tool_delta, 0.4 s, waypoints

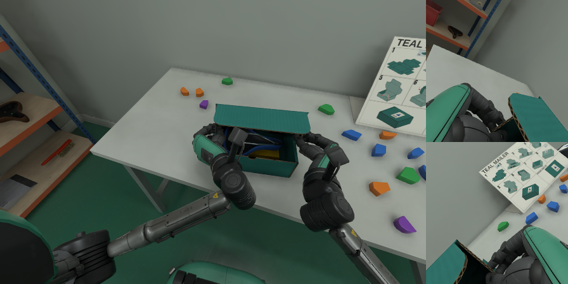R 226 367 319, -30 29 91, 95 1 31, 2, tips 15 38 125, 21 55 126, 4 54 126, -12 49 121, -27 49 109. L -3 370 359, 28 31 91, 96 -2 -29, 0, tips 15 -39 124, 22 -53 126, 4 -53 125, -12 -47 121, -28 -49 109. Base. Head 13 43. Camera 510, -2 77 64, 100 3 0

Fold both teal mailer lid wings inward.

R499500500500500500498t500514495i499489496m500494497r500499500l500500500 L499500501500500500500t503489496i498513495m500503498r500500500l500499500 B500500500
